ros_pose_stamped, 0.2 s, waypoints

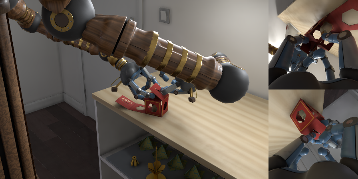R 635 -17 116, -28 77 -57, -20 54 82, 14, tips 0 0 179, 34 0 132, 0 34 132, -34 0 132. L 606 13 100, 31 -79 -53, -18 49 -85, 5, tips 0 50 179, 31 0 180, 0 25 123, -33 0 177. Base. Camera -297 -961 725, 57 71 -42, 77 -64 -2
right_pose: {position: {x: 0.6351, y: -0.0172, z: 0.1158}, orientation: {x: 0.156, y: -0.873, z: -0.455, w: 0.081}}
right_gripper: {position: 0.0142}
right_thumb: {thumb_x: 0.0000, thumb_y: 0.0003, thumb_z: 0.1785}
right_index: {index_x: 0.0339, index_y: 0.0003, index_z: 0.1323}
right_middle: {middle_x: -0.0001, middle_y: 0.0341, middle_z: 0.1318}
right_ring: {ring_x: -0.0343, ring_y: 0.0001, ring_z: 0.1319}
left_pose: {position: {x: 0.6062, y: 0.0126, z: 0.1001}, orientation: {x: -0.158, y: 0.859, z: -0.478, w: 0.091}}
left_gripper: {position: 0.0049}
left_thumb: {thumb_x: 0.0000, thumb_y: 0.0497, thumb_z: 0.1791}
left_index: {index_x: 0.0312, index_y: -0.0002, index_z: 0.1800}
left_middle: {middle_x: 0.0000, middle_y: 0.0253, middle_z: 0.1233}
left_ring: {ring_x: -0.0335, ring_y: 0.0003, ring_z: 0.1767}
base: {forward: 0.0000, left: 0.0000, turn_left: 0.000}

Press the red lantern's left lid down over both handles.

right_gripper: {position: 0.0149}
right_thumb: {thumb_x: 0.0000, thumb_y: 0.0000, thumb_z: 0.1789}
right_index: {index_x: 0.0340, index_y: 0.0003, index_z: 0.1322}
right_middle: {middle_x: -0.0001, middle_y: 0.0339, middle_z: 0.1325}
right_ring: {ring_x: -0.0346, ring_y: 0.0001, ring_z: 0.1317}
left_pose: {position: {x: 0.6062, y: 0.0128, z: 0.1002}, orientation: {x: -0.158, y: 0.859, z: -0.478, w: 0.091}}
left_gripper: {position: 0.0047}
left_thumb: {thumb_x: 0.0000, thumb_y: 0.0496, thumb_z: 0.1791}
left_index: {index_x: 0.0372, index_y: -0.0003, index_z: 0.1789}
left_middle: {middle_x: 0.0000, middle_y: 0.0251, middle_z: 0.1238}
left_ring: {ring_x: -0.0431, ring_y: 0.0003, ring_z: 0.1778}
